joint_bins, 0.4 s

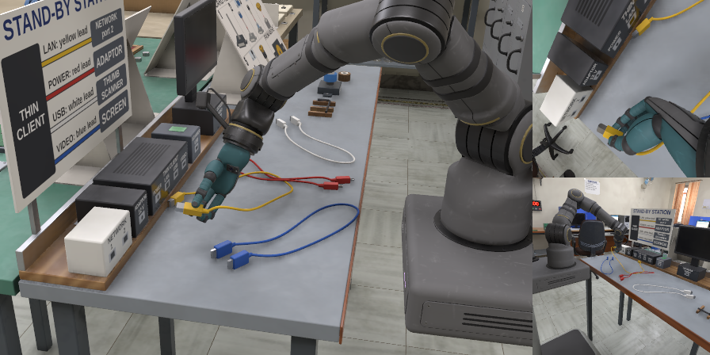R joints -49 44 -68 117 90 73 37, 494 84 90, 29 92 -27, 12 -32 -94, 8, tips 12 28 104, 17 48 106, 4 50 105. Torso joints 515. Base. Camera 253 924 552, 14 -89 -43, -99 -17 2

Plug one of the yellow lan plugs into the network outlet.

152 143 161 121 155 143 149 0 129 128 128 128 128 128 128 128 128 128 128 128 128
